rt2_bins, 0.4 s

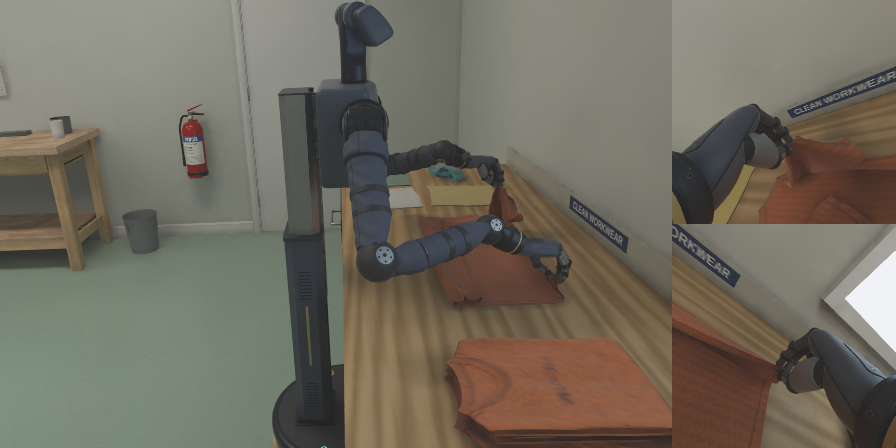R 536 -283 872, 41 0 -91, 91 1 41, 0, tips 16 43 122, 21 58 125, 4 56 124, -12 53 122, -28 55 109. L 514 216 966, 46 2 -89, -84 -31 -45, 0, tips 15 -44 122, 22 -57 125, 4 -52 124, -12 -51 122, -28 -53 109. Base. Camera 34 -1550 1490, -3 94 -34, 100 2 -4

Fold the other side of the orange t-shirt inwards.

0 117 128 122 130 110 128 255 128 128 128 128 128 128 128 128 128 128 128 128 128 128 128 89 127 102 129 107 128 255 128 128 128 128 128 128 128 128 128 128 128 128 128 128 128 128 128 128
